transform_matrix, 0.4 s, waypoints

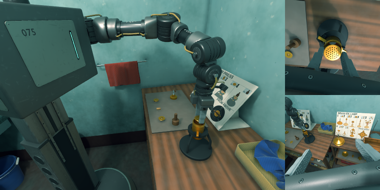R 488 -465 527, 62 63 -47, 74 -67 7, 110. L 606 175 199, 0 0 -100, 22 -97 0, 43. Base. Camera 533 -343 586, -30 83 -48, 95 30 -8
right matrix: 0.268 0.740 0.617 0.488 0.394 -0.669 0.631 -0.465 0.879 0.074 -0.471 0.527; gripper: 0.110
left matrix: 0.975 0.224 0.000 0.606 0.224 -0.975 0.002 0.175 0.000 -0.002 -1.000 0.199; gripper: 0.043
base: 0.000 0.000 0.000

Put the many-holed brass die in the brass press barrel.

right matrix: 0.268 0.740 0.617 0.488 0.394 -0.669 0.631 -0.465 0.879 0.075 -0.471 0.527
left matrix: 0.974 0.224 -0.001 0.605 0.224 -0.974 0.002 0.174 0.000 -0.002 -1.000 0.185; gripper: 0.042
